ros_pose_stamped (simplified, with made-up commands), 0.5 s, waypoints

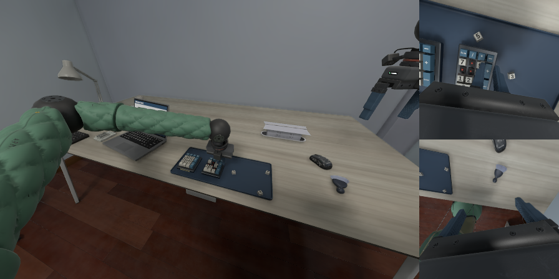R 491 -531 1091, 0 0 -100, 0 -100 0, 110. L 659 -96 797, 27 -12 -96, -41 -91 0, 19. Camera 148 -10 1240, 85 -5 -53, -6 -100 0
right_pose: {position: {x: 0.4907, y: -0.5310, z: 1.0913}, orientation: {x: -1.000, y: 0.000, z: 0.001, w: 0.001}}
right_gripper: {position: 0.1100}
left_pose: {position: {x: 0.6593, y: -0.0958, z: 0.7973}, orientation: {x: 0.967, y: -0.206, z: 0.146, w: 0.030}}
left_gripper: {position: 0.0187}

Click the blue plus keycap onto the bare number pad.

right_pose: {position: {x: 0.4906, y: -0.5311, z: 1.0913}, orientation: {x: -1.000, y: 0.000, z: 0.001, w: 0.001}}
left_pose: {position: {x: 0.6597, y: -0.0954, z: 0.8015}, orientation: {x: 0.967, y: -0.206, z: 0.146, w: 0.030}}
left_gripper: {position: 0.0000}
